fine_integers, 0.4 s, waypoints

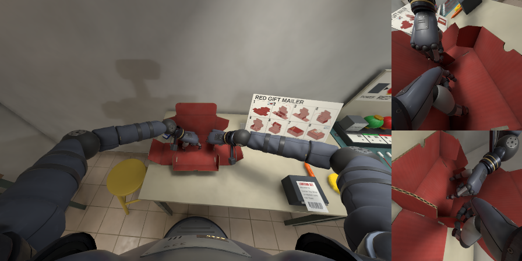R 545 -103 832, 44 -9 -89, 25 97 3, 0, tips 16 38 105, 19 52 107, 6 45 63, -10 42 56, -22 42 51. L 526 22 797, 1 0 -100, -13 99 0, 49, tips 15 -3 125, 15 -90 126, 6 -43 74, -10 -40 66, -21 -39 60. Base. Head 0 50. Camera 121 -1 1443, 65 0 -76, 0 -100 0
54469,-10347,83153,3422,26578,-415,0,1632,3840,10524,1934,5238,10698,650,4469,6292,-988,4231,5595,-2180,4178,5096,52618,2163,79693,-2109,31227,-5,4896,1547,-275,12509,1501,-9008,12565,639,-4335,7394,-978,-4044,6576,-2096,-3904,5956,0,0,0,16,8742

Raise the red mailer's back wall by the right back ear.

54188,-10292,80658,3176,26500,-1399,0,2062,5621,9344,2317,3450,9385,651,4472,6283,-998,4252,5564,-2116,4095,5124,52492,2805,77622,-2202,31323,23,4851,1830,-273,12480,1401,-9008,12565,640,-4336,7403,-985,-3978,6555,-2125,-3902,5873,7,0,1,26,8725
